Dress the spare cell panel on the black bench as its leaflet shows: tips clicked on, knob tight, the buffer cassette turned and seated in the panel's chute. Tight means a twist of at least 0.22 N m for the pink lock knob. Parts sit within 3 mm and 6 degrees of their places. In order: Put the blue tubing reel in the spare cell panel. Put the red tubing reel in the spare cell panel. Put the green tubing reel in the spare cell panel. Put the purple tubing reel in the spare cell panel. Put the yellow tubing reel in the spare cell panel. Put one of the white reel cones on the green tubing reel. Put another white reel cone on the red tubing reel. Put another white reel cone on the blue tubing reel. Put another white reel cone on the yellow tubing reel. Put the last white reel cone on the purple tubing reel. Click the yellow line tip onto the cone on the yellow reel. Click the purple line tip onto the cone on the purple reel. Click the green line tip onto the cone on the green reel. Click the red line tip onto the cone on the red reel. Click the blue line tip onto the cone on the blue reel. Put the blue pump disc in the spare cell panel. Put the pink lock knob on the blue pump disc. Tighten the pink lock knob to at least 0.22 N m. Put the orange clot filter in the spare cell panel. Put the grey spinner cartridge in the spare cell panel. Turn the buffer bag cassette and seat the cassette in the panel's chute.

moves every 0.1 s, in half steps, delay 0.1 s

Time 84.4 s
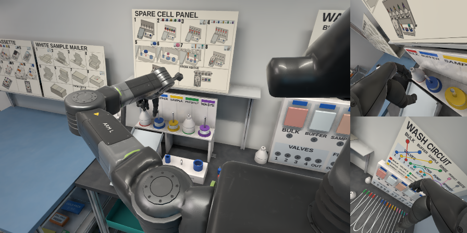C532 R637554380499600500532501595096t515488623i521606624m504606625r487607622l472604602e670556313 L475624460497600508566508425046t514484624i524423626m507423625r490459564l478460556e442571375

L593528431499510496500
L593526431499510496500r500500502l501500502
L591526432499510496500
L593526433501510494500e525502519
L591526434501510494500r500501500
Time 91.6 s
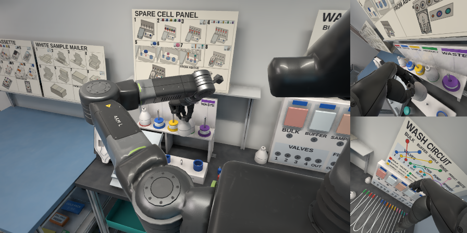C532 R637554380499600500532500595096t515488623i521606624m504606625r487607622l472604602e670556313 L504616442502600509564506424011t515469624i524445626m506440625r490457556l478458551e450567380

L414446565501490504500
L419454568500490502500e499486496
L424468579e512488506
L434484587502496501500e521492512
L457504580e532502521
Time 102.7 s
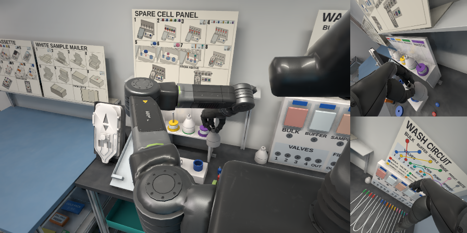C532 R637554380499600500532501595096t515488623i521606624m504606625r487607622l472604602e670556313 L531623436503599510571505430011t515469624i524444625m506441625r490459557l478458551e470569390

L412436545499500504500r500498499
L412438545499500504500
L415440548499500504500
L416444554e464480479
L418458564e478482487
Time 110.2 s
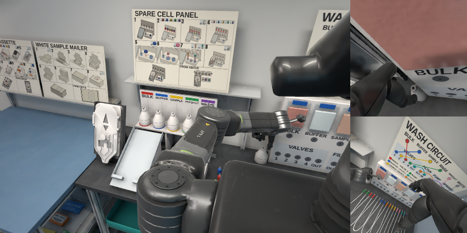C532 R637554380499600500532500595096t515488623i521606624m504606625r487607622l472604602e670556313 L596658449515599506518503402046t515484625i524423626m506423625r490460566l479461560e523593388

L494496499
hold
L496496499
hold
hold
L496506499t500494500i500507500m500505500
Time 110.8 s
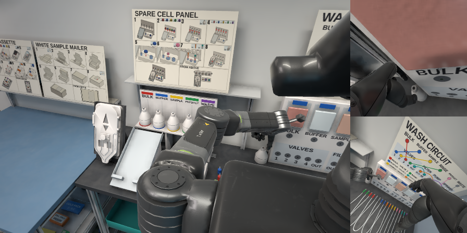C532 R637554380499600500532501595096t515488623i521606624m504606625r487607622l472604602e670556313 L596658449515599506518503402046t515484625i524423626m506423625r490460566l479461560e523592388

L496514501
L496524501i500507500m500505500
L498526499t500495500i500507500m500505500
L498526499t500495500i500507500m500505500
L498520499t500495500i500507500m500505500
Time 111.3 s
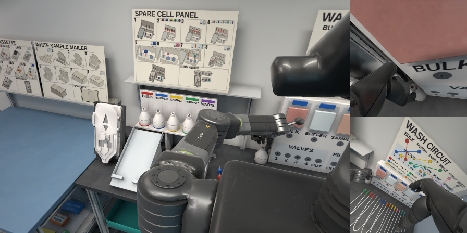C532 R637554380499600500532501595096t515488623i521606624m504606625r487607622l472604602e670556313 L596663449515599506518503402033t515478625i524431626m506429625r490460566l479461560e524595388

L496512499t500495500i500507500m500505500
L498508499t500494500i500507500m500505500
L498502499t500494500i500507499m500505500
Lt500495500i500508499m500505500
Lt500499499i499502499m500505500
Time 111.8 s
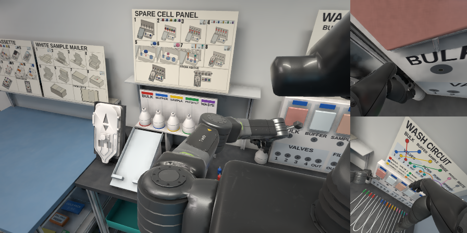C532 R637554380499600500532501595096t515488623i521606624m504606625r487607622l472604602e670556313 L596666449515599506518503402016t515470625i524442626m506437625r490460566l479461560e525597387

Lm500505500
Lt501497499i499503499m500501500
Lt501491498i499505499m500501499r500500499
Lt501487497i499506498m500502498r500500497l500500498
Li499506498m500503498l501500497
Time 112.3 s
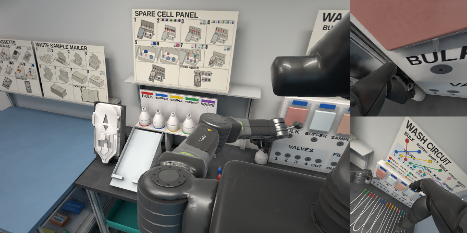C532 R637554380499600500532501595096t515488623i521606624m504606625r487607622l472604602e670556313 L596666449515599506518503402014t515471625i524443626m506440626r490460566l479461560e525597387

Lm500504498r500500497
L493482497r500500497l501499497e496484507
L488454494t502489498r500500497
L469432489i498507498r500500497l500500498
L439426477500498500500m499505498r500500497l500500498
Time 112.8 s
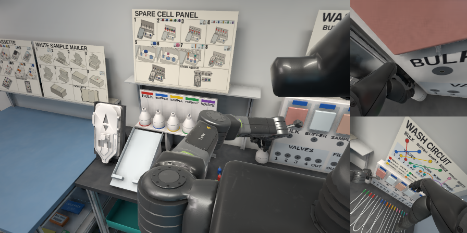C532 R637554380499600500532501595096t515488623i521606624m504606625r487607622l472604602e670556313 L595663449515599506518503402012t514469624i525444626m506440625r490460561l479460555e523594388

L419424471500496500500t503488497l500500498
L413420471498492500500i498508497r500499497l500499498e411444523
L420414475499486502500t503487496m500505498l500499498
L430408479497480505500
L434402482497476505500r499499499l500499499
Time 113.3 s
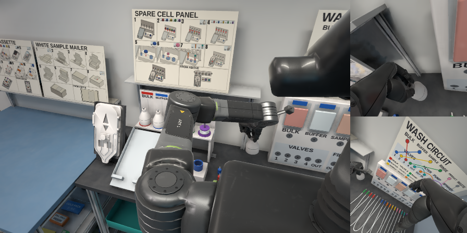C532 R637554380499600500532500595096t515488623i521606624m504606625r487607622l472604602e670556313 L578644443514599507524504403011t514468625i524444626m506441625r490459557l479460552e501582394

Re499500502 L435402484497474505500e463446498
L435400484499474504500e464444496
L435400484499474506500r500498499e468444493
L429402488497472507500
L425408495497472507500
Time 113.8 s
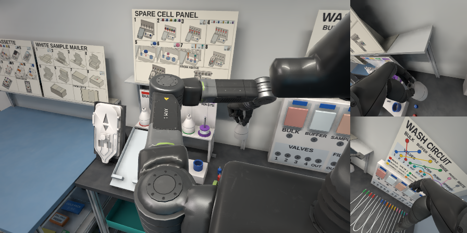C532 R637554380499600500532501595096t515488623i521606624m504606625r487607622l472604602e670556313 L562620440509599509544504410011t514468625i524443626m506441625r490458556l478459551e491568394

L418426511497468507500
L409446531497466507500
L403466549497464507500e476484493
L402484557499464506500e478492495
L419500560499470504500e494498499
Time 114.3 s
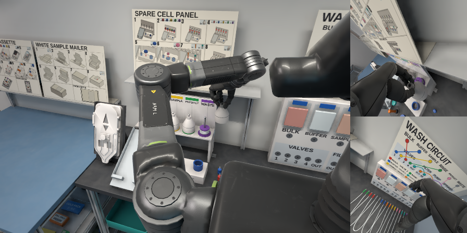C532 R637554380499600500532501595096t515488623i521606624m504606625r487607622l472604602e670556313 L538604446501600508569506427011t514468624i524443626m506441625r490457556l478459551e482561392

L451516554501480504500e509510504
L478520540500490502500
L494510518
hold
hold
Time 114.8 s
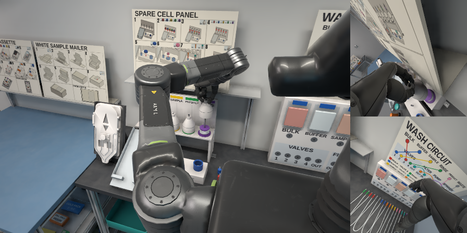C532 R637554380499600500532501595096t515488623i521606624m504606625r487607622l472604602e670556313 L529607456498600508577507437011t514468624i524443626m506441625r490457556l478459551e483562392

hold
L500518498503500503500
L500540500503500505500
L502562500
L500566500
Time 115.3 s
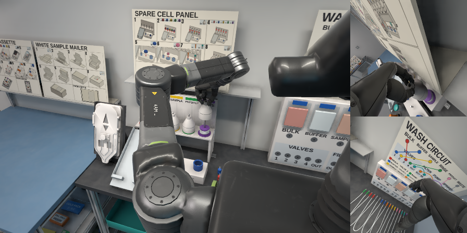C532 R637554380499600500532500595096t515488623i521606624m504606625r487607622l472604602e670556313 L529612456495599509577509437011t514468624i524443626m506441625r490457556l478459551e484566393

L500558498
L498540499
L500526498
L499522496
L499522496e504504501
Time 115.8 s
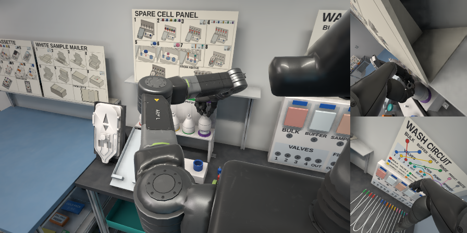C532 R637554380499600500532501595096t515488623i521606624m504606625r487607622l472604602e670556313 L529623456495599509577510437011t514468624i524443626m506441625r490457556l478459551e484571394

L498522499
L498522499
L498520499
L500512498
L500504498
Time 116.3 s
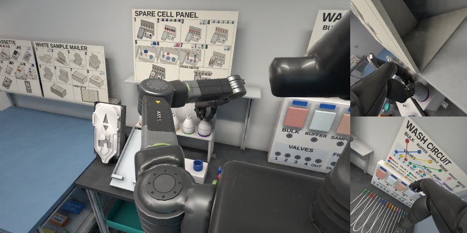C532 R637554380499600500532501595096t515488623i521606624m504606625r487607622l472604602e670556313 L529629456495599509577510437011t514468624i524443626m506441625r490457556l478459551e484573394

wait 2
L498498499t501494498i499505498m500502499
L498496499t500501500i500501500m500501500
L498494499i500499500m500499500
L500490498t500501500i500498500m500498500
L497474495t500501500i500497500m500497500
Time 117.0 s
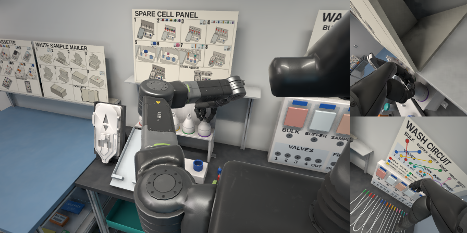C532 R637554380499600500532501595096t515488623i521606624m504606625r487607622l472604602e670556313 L529630456495599509577510437014t514470625i525442626m506440625r490457556l478459551e484573394

L493460487t500502500i500497500m500496500
L483456461500508500500t501507500i499489499m500491500r500501504l500501502
L475464438502516500500t501512500i499485499m500487500l501502505
L478488431502528500500t501511499i499486499m500488500r500502507
L488512439503536497500t501507500l500501503e436498482
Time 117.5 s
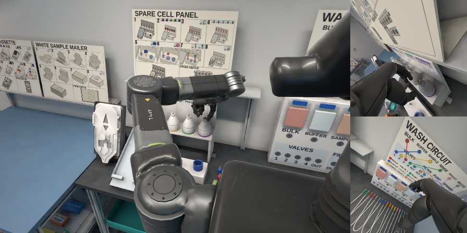C532 R637554380499600500532501595096t515488623i521606624m504606625r487607622l472604602e670556313 L526622448496599511572510431035t514478625i524429625m506428625r490458559l479460554e477570392

L496528448503540497500r500500503l500500502
L499530451503540497500r500500502l500500502
L500532449501542498500r500500502l501501502
L500530449503542497500l500500502
L498530449503540497500r500500502l500500502
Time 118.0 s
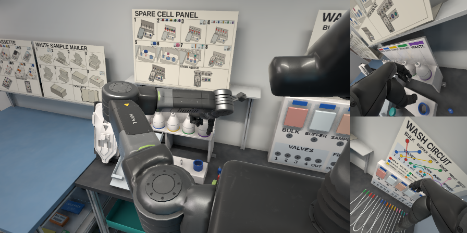C532 R637554380499600500532501595096t515488623i521606624m504606625r487607622l472604602e670556313 L526629434503599514541512410044t515483625i524424625m506424625r490459565l479461558e458572386

L498530449503540497500r500501501
L499530451503540497500
L499528451503540495500e450512469
L498530449503542495500e453510466
L498530449503542497500
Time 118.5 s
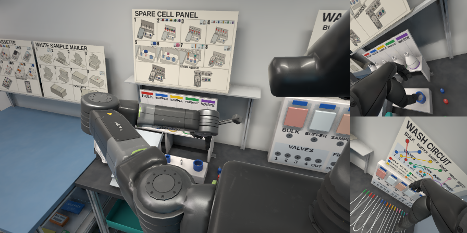C532 R637554380499600500532501595096t515488623i521606624m504606625r487607622l472604602e670556313 L526637423510598515512514402044t515483625i524424625m506424625r490460566l478461560e448575380

L500530449503542497500
L501530451503540497500
L499530451505540495500
L499530451505540495500
L498530449503542497500
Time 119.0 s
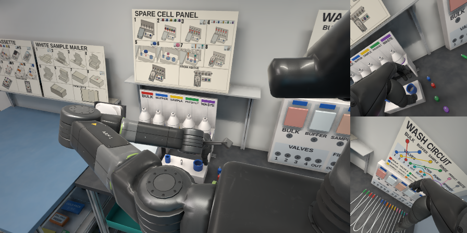C532 R637554380499600500532501595096t515488623i521606624m504606625r487607622l472604602e670556313 L526645411518597514477518404044t515483625i524424625m506424625r490460566l478461560e438579371

L499528451503540497500
L499530453503540497500
L501530452505540495500
L501530452503540497500
L501530451503540497500
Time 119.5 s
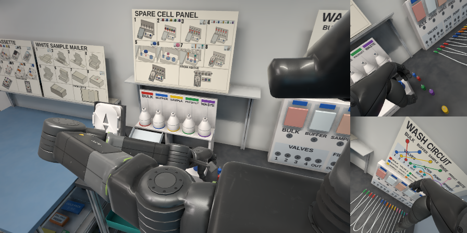C532 R637554380499600500532500595096t515488623i521606624m504606625r487607622l472604602e670556313 L527652399525596510446522419044t515483625i524424625m506424625r490460566l478461560e429583362

L499530453503542497500
L499532453503542497500
L501532452503540497500e497500495
L502534454503538497500e500502500
L502544463503532497500e506512507
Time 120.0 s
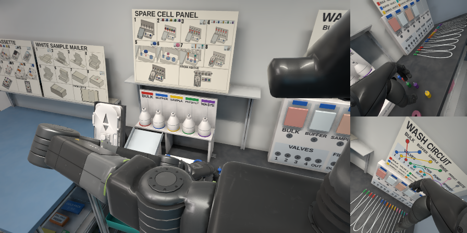C532 R637554380499600500532500595096t515488623i521606624m504606625r487607622l472604602e670556313 L527661387529596504422526444044t515483625i524424625m506424625r490460566l478461560e426584358

L500552475501522498500
L501538485
hold
hold
hold
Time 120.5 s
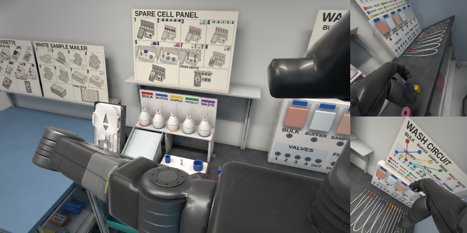C532 R637554380499600500532500595096t515488623i521606624m504606625r487607622l472604602e670556313 L527669383530595501415527455044t515483625i524424625m506424625r490460566l478461560e428588359

hold
hold
hold
L502498501
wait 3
L506510499t500496500i500502500m500502500
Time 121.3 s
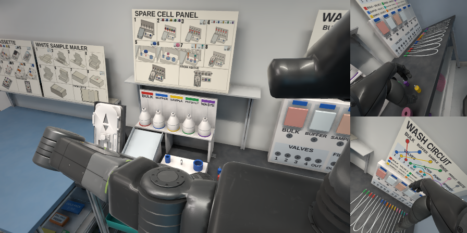C532 R637554380499600500532500595096t515488623i521606624m504606625r487607622l472604602e670556313 L527669383530595501415527454044t515483625i524424625m506424625r490460566l478461560e428588359

L510522500502502500500t500494500i500504500m500505500
L514534499
L514540499t500495499i500504500m500504500
L512538497t500495499i500504500m500504500
L506530499t500496500i500504500m500504500
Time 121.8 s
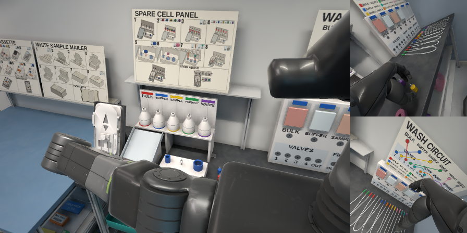C532 R637554380499600500532500595096t515488623i521606624m504606625r487607622l472604602e670556313 L530676383530595501415528455033t515477624i523429625m506429625r490460566l478461560e430593361

L504518499i500504500m500504500
L502510500t500497500i500504500m500504500
Lt500496500i500504500m500504500
Li500504500m500504500
Lt499496500i500504500m500504500
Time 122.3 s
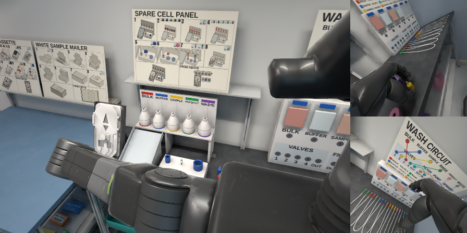C532 R637554380499600500532500595096t515488623i521606624m504606625r487607622l472604602e670556313 L531680383531595501415528455021t516471624i523435625m506435625r490460566l478461560e431598361

Lt499496500i500504500m500504500
Li500504500m500504500
Lt500496500i500504500m500504500
Lt500496500i500504500m500505500
Lt500501500i500504500m501500500
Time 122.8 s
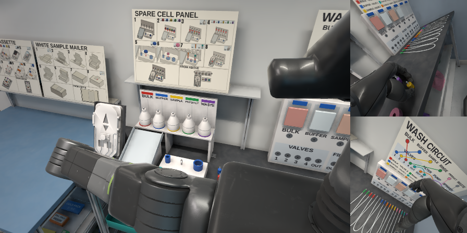C532 R637554380499600500532500595096t515488623i521606624m504606625r487607622l472604602e670556313 L531680383531595501415528455012t515467625i524440625m506440625r490460566l478461560e431598361

Lt500498499i500501500m500501499
Lt501493498i499502499m500503498r500500499l501500499
Lt501488497i499503499m500505498r500500497l501500497
L500500498t501491498i499502499m500504499
Li500503499r500500497
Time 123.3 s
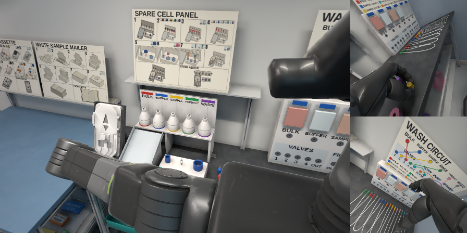C532 R637554380499600500532500595096t515488623i521606624m504606625r487607622l472604602e670556313 L531680383531595501415528455009t515466624i523441625m506441625r490460564l479461558e431598361

L500500498r500500497l501500497
Li499504499m500505498
Lr500500497
Lr500499497l500500498
L499484502500498500500t501491497i499505498l500500498
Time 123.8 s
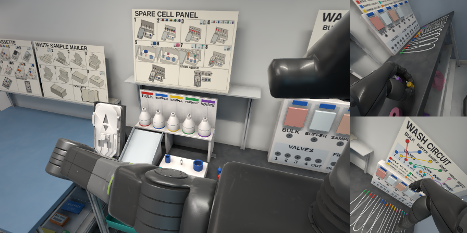C532 R637554380499600500532500595096t515488623i521606624m504606625r487607622l472604602e670556313 L531680383531595501415528455009t515465624i523441626m507441625r490460560l479461554e431598361

L496458507500494500500t501490497m499506498r500499498l500499498
L491438523498486500500r500499498
L482436539498474500500l500499499
L476444555499466502500r499499499l500499499
L473450560497462503500
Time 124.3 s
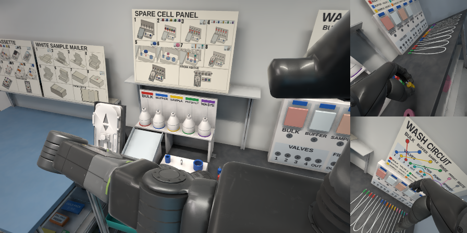C532 R637554380499600500532500595096t515488623i521606624m504606625r487607622l472604602e670556313 L528669389530595504421527444009t515465624i523442625m506442625r491459557l479460552e429591360

L471452562497462503500
L471454562499462502500r500498499l500499499
L473454562499462502500e498480499
L474454564499462502500
L474454564499460502500
